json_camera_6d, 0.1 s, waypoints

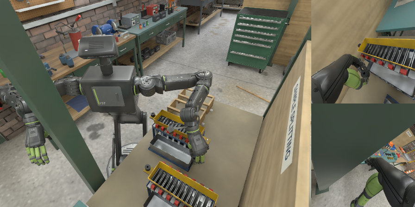R -508 220 818, 5 75 67, 29 63 -72, 96, tips 15 -22 117, 21 116 118, 4 117 119, -12 117 115, -28 114 95. L 186 263 829, 5 74 67, -39 -60 70, 19, tips 15 -31 124, 24 -65 125, 5 -64 125, -10 -42 56, -22 -42 51. Base. Camera 1024, -5 -74 -67
{"right": {"position": [-0.508, 0.220, 0.818], "rotation": [0.956, -0.226, 0.188, 0.290, 0.628, -0.722], "gripper": 0.096, "thumb": [0.015, -0.022, 0.117], "index": [0.021, 0.116, 0.118], "middle": [0.004, 0.117, 0.119], "ring": [-0.012, 0.117, 0.115], "little": [-0.028, 0.114, 0.095]}, "left": {"position": [0.186, 0.263, 0.829], "rotation": [-0.918, 0.296, -0.264, -0.394, -0.599, 0.698], "gripper": 0.019, "thumb": [0.015, -0.031, 0.124], "index": [0.024, -0.065, 0.125], "middle": [0.005, -0.064, 0.125], "ring": [-0.010, -0.042, 0.056], "little": [-0.022, -0.042, 0.051]}, "base": [0.000, 0.000, 0.000]}

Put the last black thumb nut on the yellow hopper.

{"right": {"position": [-0.508, 0.220, 0.818], "rotation": [0.956, -0.226, 0.188, 0.290, 0.628, -0.722], "gripper": 0.096, "thumb": [0.016, -0.023, 0.117], "index": [0.021, 0.116, 0.118], "middle": [0.004, 0.118, 0.119], "ring": [-0.012, 0.117, 0.115], "little": [-0.028, 0.114, 0.095]}, "left": {"position": [0.252, 0.199, 0.896], "rotation": [-0.969, 0.193, -0.157, -0.246, -0.641, 0.727], "gripper": 0.005, "thumb": [0.017, -0.046, 0.119], "index": [0.023, -0.056, 0.123], "middle": [0.005, -0.056, 0.122], "ring": [-0.010, -0.042, 0.056], "little": [-0.022, -0.042, 0.051]}, "base": [0.001, 0.000, 0.000]}
